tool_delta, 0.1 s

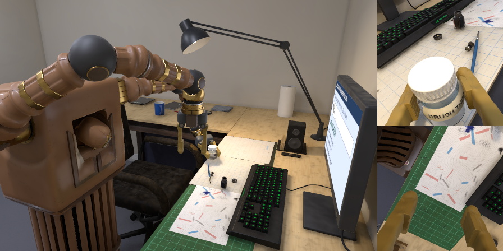R 12 337 754, -1 100 0, 100 1 -10, 56. L 117 543 1149, 37 32 -88, -92 0 -38, 42. Camera 1350, 0 33 94, 100 0 0

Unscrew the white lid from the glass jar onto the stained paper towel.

R500500500500500500501 L542521517500500500488
